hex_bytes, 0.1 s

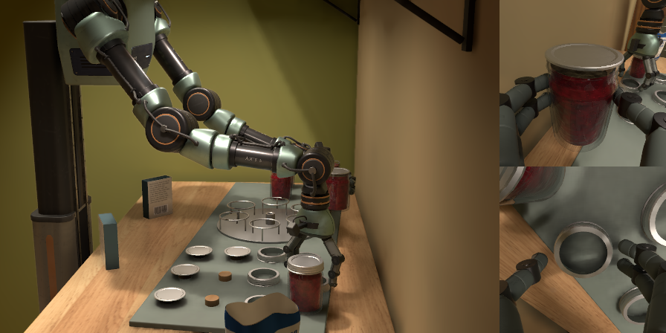R 132 543 1314, -1 100 0, -76 0 65, 78, tips 0 -48 146, 12 46 147, -12 47 147. L 212 433 1602, 33 12 -94, -94 0 -34, 61, tips 0 38 145, 12 -40 146, -12 -40 147. Base. Camera 587, 0 23 97, 100 1 0

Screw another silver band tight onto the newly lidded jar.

7FE80082B800800800615800800800800800800800800800800800800800800800A13800800800800800800800800800800800800
